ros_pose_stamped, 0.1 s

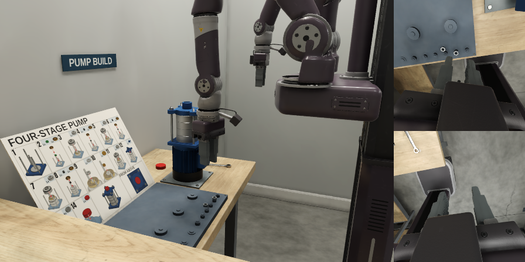R 287 -294 1043, 1 0 -100, 6 -100 0, 44. L 312 194 861, -1 0 -100, -30 -95 0, 26. Base. Camera -24 996 1180, 41 -88 -26, -91 -42 0
right_pose: {position: {x: 0.2870, y: -0.2940, z: 1.0428}, orientation: {x: -1.000, y: -0.029, z: -0.005, w: 0.001}}
right_gripper: {position: 0.0444}
left_pose: {position: {x: 0.3124, y: 0.1938, z: 0.8614}, orientation: {x: 0.988, y: -0.152, z: -0.005, w: 0.001}}
left_gripper: {position: 0.0259}
base: {forward: 0.0000, left: 0.0000, turn_left: 0.000}

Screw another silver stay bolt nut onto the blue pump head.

right_pose: {position: {x: 0.2874, y: -0.2940, z: 1.0428}, orientation: {x: -1.000, y: -0.029, z: -0.005, w: 0.001}}
left_pose: {position: {x: 0.2934, y: 0.2031, z: 0.8206}, orientation: {x: 0.999, y: -0.043, z: -0.002, w: -0.001}}
